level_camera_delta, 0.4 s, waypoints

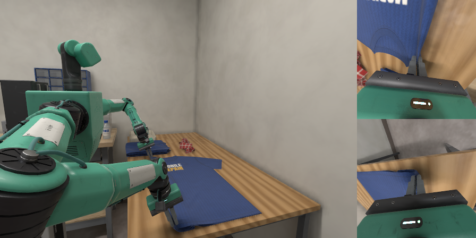R -13 441 523, 31 95 9, -91 33 -27, 4. L -191 440 1129, 32 94 10, -90 34 -26, 4. Base. Camera 477, 0 15 99, 100 -1 0

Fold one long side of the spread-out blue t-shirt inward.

R489510496500500499498 L488509496500500499496 B500500500
